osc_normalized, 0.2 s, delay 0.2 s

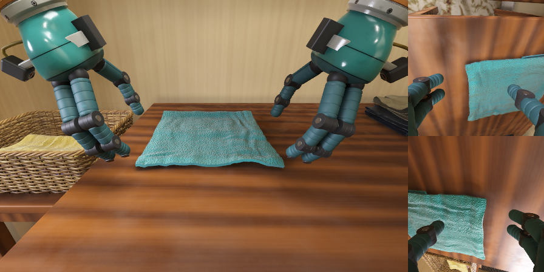R 455 -128 854, 23 33 -92, -97 -1 -25, 88, tips 0 -53 146, 12 53 146, -12 52 147. L 453 117 858, 24 -34 -91, 97 0 25, 88, tips 0 53 146, 12 -52 147, -12 -52 147. Base. Head 0 24. Camera 190 0 957, 91 0 -41, 0 -100 0

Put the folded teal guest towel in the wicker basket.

[0.083, 0.018, 0.035, -0.076, 0.054, -0.008, -0.39, 0.000, 0.000, 0.000, 0.000, 0.000, 0.000, 0.000, 0.000, 0.000, 0.080, -0.018, 0.033, 0.083, 0.054, 0.010, -0.40, 0.000, 0.000, 0.000, 0.000, 0.000, 0.000, 0.000, 0.000, 0.000, 0.000, 0.000, 0.000, 0.000, 0.000]
